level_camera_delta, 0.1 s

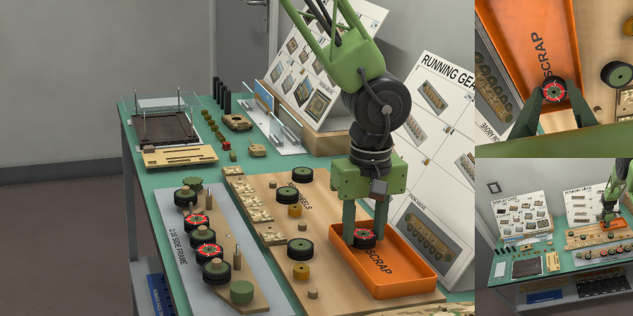R 208 552 973, 0 100 0, -97 0 -24, 42. Base. Camera 580, 0 39 92, 100 0 0

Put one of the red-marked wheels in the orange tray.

R499504500500500500490 B500500500
